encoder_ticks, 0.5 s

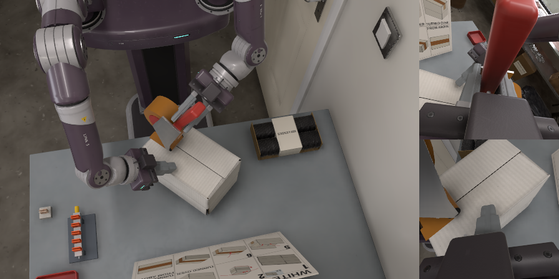R joints -1 59 7 81 -123 -62 37, 495 -18 182, -16 74 -66, 98 22 0, 0. L joints 3 11 25 120 -73 -57 51, 458 30 358, 49 -77 -41, -66 -63 41, 26. Torso joints 796. Base. Camera 895 4 1205, -41 9 -91, 18 98 1
2038,2714,2129,2970,644,1341,2474,0,2079,2170,2338,3418,1222,1404,2627,26,796,0,0,2048

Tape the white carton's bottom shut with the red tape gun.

2035,2720,2131,2967,642,1347,2477,0,2175,2313,2281,3277,1074,1353,2779,0,795,0,0,2048
